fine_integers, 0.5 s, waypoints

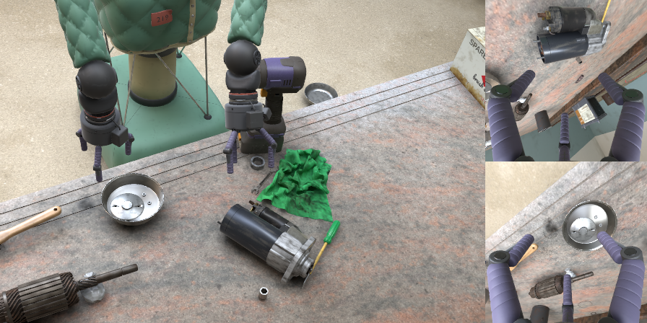R 594 -371 601, 0 0 -100, 1 100 0, 102. L 774 -105 645, 57 -18 -80, 51 84 17, 102. Camera 1490 -629 1648, -54 39 -74, 48 87 11
59363,-37057,60059,92,31399,-67,10198,77354,-10494,64474,7382,23885,-65,10190

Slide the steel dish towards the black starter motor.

59141,-37423,60401,46,31403,-123,10200,77280,-10460,64387,7236,23900,-130,10190
